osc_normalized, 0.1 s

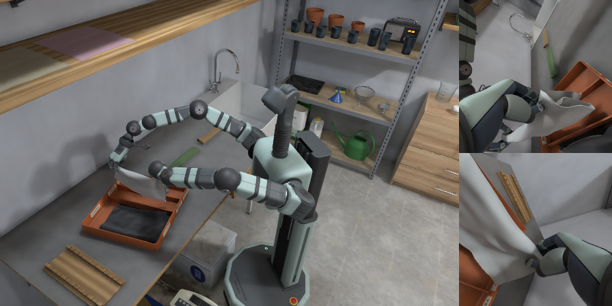R 705 -297 1063, 21 -16 -96, 75 66 5, 2, tips 14 35 103, 18 50 106, 3 49 106, -11 43 103. L 547 -177 1060, 24 -22 -95, 36 93 -12, 0, tips 15 -38 102, 19 -50 106, 2 -48 105, -11 -42 103. Base. Camera 624 898 2039, -28 -73 -62, -94 34 3

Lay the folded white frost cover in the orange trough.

[-0.004, 0.003, 0.004, 0.000, 0.000, 0.000, 1.00, 0.000, 0.000, 0.000, 0.000, 0.000, 0.000, 0.000, 0.000, 0.000, 0.000, 0.000, 0.000, -0.002, 0.002, 0.001, 0.000, 0.000, 0.000, 1.00, 0.000, 0.000, 0.000, 0.000, 0.000, 0.000, 0.000, 0.000, 0.000, 0.000, 0.000, 0.000, 0.024, 0.020, 0.037]
